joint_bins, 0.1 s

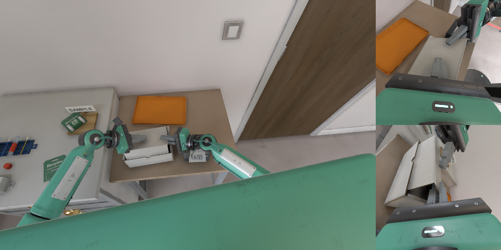R joints 6 21 -39 92 -89 27 -146, 512 18 133, 43 87 -24, 42 5 91, 5. L joints 10 28 -28 99 -110 58 -59, 524 103 149, 22 -75 -62, -97 -24 -6, 0. Torso joints 880. Base. Head -11 57. Camera 122 -13 837, 53 -11 -84, -20 -98 0

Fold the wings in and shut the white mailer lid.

128 128 128 128 128 128 128 86 128 128 128 128 128 128 128 0 128 128 128 128 128 128
